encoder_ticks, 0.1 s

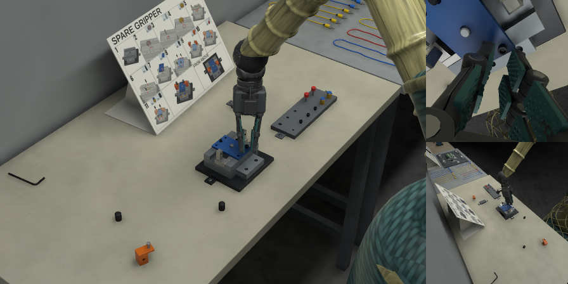R joints 140 9 -9 103 12 -50 28, 694 -317 88, -18 23 -96, -76 -65 -1, 17. Torso joints 612. Base. Camera -110 747 1164, 51 -59 -63, -75 -66 0
3636,2150,1949,3218,2188,1482,2367,17,612,0,0,2048

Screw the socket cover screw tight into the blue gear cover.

3627,2152,1983,3197,2047,1437,2168,17,612,0,0,2048
